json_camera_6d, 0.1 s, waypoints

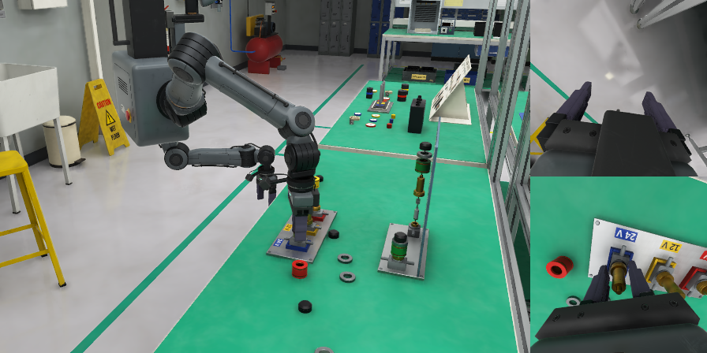R 87 142 1257, 0 92 39, -8 -39 92, 36. L 4 105 2086, 0 92 39, 46 35 -82, 94. Base. Camera 1468, 0 -92 -39
{"right": {"position": [0.087, 0.142, 1.257], "rotation": [-0.997, 0.029, -0.077, -0.082, -0.390, 0.917], "gripper": 0.036}, "left": {"position": [0.004, 0.105, 2.086], "rotation": [0.889, -0.174, 0.423, 0.458, 0.345, -0.819], "gripper": 0.094}, "base": [0.000, 0.000, 0.000]}

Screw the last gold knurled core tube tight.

{"right": {"position": [0.087, 0.141, 1.257], "rotation": [-0.850, 0.200, -0.487, -0.526, -0.334, 0.782], "gripper": 0.036}, "left": {"position": [0.004, 0.105, 2.086], "rotation": [0.889, -0.174, 0.423, 0.458, 0.345, -0.819], "gripper": 0.094}, "base": [0.000, 0.000, 0.000]}
